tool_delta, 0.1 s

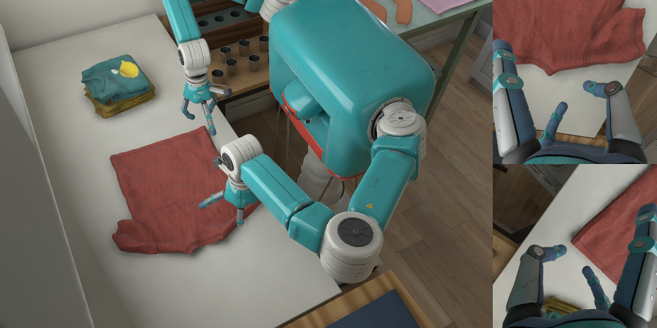R -126 940 918, 0 100 0, -90 0 -43, 38, tips 0 -25 123, 96 0 108, 0 26 123, -96 0 108. L -4 923 571, 0 100 -2, 9 2 100, 38, tips 0 25 123, 96 0 109, 0 -26 123, -96 0 108. Base. Camera 1799, 1 79 61, 100 -1 0

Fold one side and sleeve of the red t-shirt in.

R500500500500500500499t500500500i499500500m500500500r501500501 L490529499498500516499t500500500i500500500m500500500r500500500 B500500500
